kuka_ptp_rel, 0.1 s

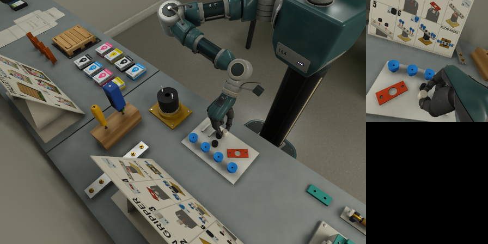R joints 84 35 -106 138 -148 79 -61, 396 32 68, 0 30 -95, 100 -3 0, 6, tips 15 31 125, 15 61 126, 6 44 67, -10 40 59, -21 40 53. Torso joints 642. Base. Camera 731 334 765, -28 -50 -82, -83 56 -6

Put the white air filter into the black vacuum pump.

PTP_REL {A1 3.50, A2 2.75, A3 1.05, A4 1.07, A5 4.34, A6 0.94, A7 1.29}
GRIP(0.0)
SET_torso({t1 -5.3})
